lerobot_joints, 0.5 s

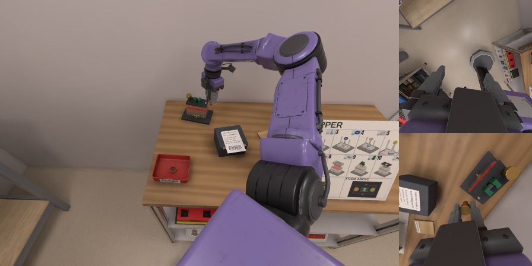R joints 145 62 5 74 -33 -80 -65, 474 -594 146, -1 1 -100, 96 -27 -1, 24. L joints 170 -8 -42 82 53 -118 1, 403 427 509, 0 0 -100, 0 -100 0, 94. Torso joints 807. Base. Head -50 49. Camera 100 -60 670, 41 -50 -76, -77 -64 0
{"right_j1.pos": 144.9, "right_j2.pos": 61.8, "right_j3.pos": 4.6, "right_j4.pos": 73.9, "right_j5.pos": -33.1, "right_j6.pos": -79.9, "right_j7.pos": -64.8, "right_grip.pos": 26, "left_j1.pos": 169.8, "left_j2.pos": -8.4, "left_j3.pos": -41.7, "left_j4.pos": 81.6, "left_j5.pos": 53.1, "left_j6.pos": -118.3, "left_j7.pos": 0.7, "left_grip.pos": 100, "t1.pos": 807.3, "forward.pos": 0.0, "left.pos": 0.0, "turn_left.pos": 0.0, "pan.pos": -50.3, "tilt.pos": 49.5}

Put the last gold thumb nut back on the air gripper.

{"right_j1.pos": 131.4, "right_j2.pos": 59.7, "right_j3.pos": 18.4, "right_j4.pos": 62.7, "right_j5.pos": -30.7, "right_j6.pos": -84.4, "right_j7.pos": -98.7, "right_grip.pos": 17, "left_j1.pos": 169.8, "left_j2.pos": -8.4, "left_j3.pos": -41.7, "left_j4.pos": 81.6, "left_j5.pos": 53.1, "left_j6.pos": -118.3, "left_j7.pos": 0.6, "left_grip.pos": 100, "t1.pos": 807.4, "forward.pos": 0.0, "left.pos": 0.0, "turn_left.pos": 0.0, "pan.pos": -50.2, "tilt.pos": 49.5}
